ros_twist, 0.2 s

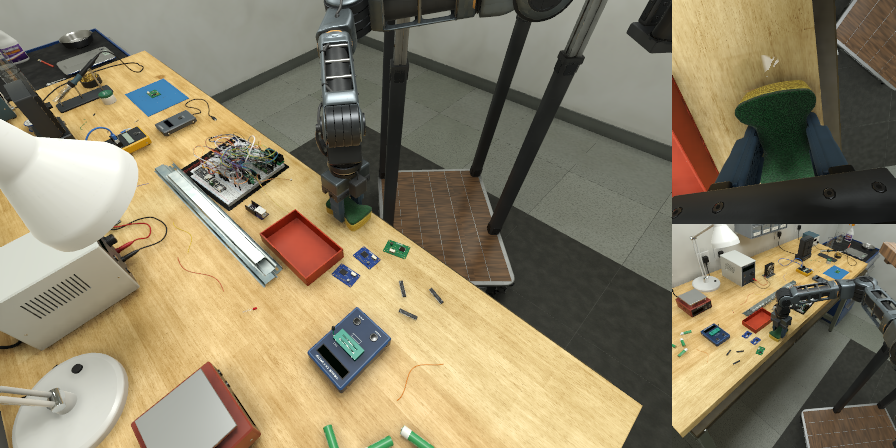R 626 -409 18, -1 0 -100, -71 71 1, 45. Camera 1158 -373 603, -64 -8 -77, -4 100 -7

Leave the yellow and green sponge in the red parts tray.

twist: {linear: {x: 0.069, y: 0.030, z: 0.000}, angular: {x: 0.00, y: 0.00, z: 0.00}}
gripper: {position: 0.044}
